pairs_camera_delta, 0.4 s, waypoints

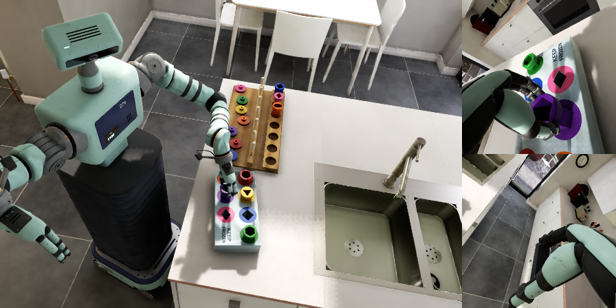R -366 175 672, -7 63 77, 89 39 -24, 81, tips 13 -10 103, 18 89 104, 3 90 105. L -17 127 1255, -7 63 77, -54 -68 50, 42, tips 13 -11 104, 20 -64 105, 5 -65 105. Base. Camera 1160, 8 -63 -77

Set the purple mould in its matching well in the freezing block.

R: position x=+0 y=+0 z=+0 | L: position x=-2 y=+17 z=+21 grip=-14 thumb thumb_x=+1 thumb_y=-14 thumb_z=-2 index index_x=-1 index_y=+8 index_z=-1 middle middle_x=+0 middle_y=+7 middle_z=-2 | base forward=+0 left=+0 turn_left=+0.0
